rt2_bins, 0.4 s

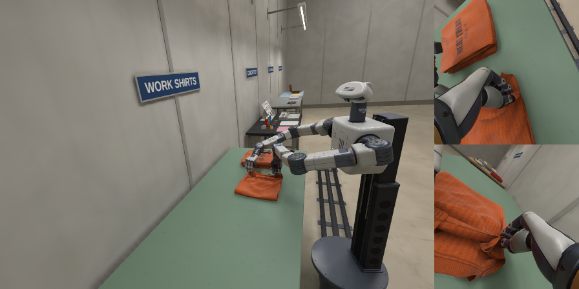R 619 -290 57, 24 35 -90, 51 75 43, 0, tips 18 39 125, 23 53 126, 7 49 126, -13 47 122, -28 49 109. L 417 -220 58, 0 33 -94, 1 94 33, 0, tips 15 -37 125, 23 -52 126, 3 -51 127, -13 -47 122, -28 -49 109. Base. Camera 673 1113 795, 13 -94 -33, -99 -9 -11

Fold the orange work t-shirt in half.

0 126 126 124 129 127 127 255 128 128 128 128 128 128 128 128 128 128 128 128 128 128 128 126 125 124 130 128 128 255 128 128 128 128 128 128 128 128 128 128 128 128 128 128 128 128 128 128
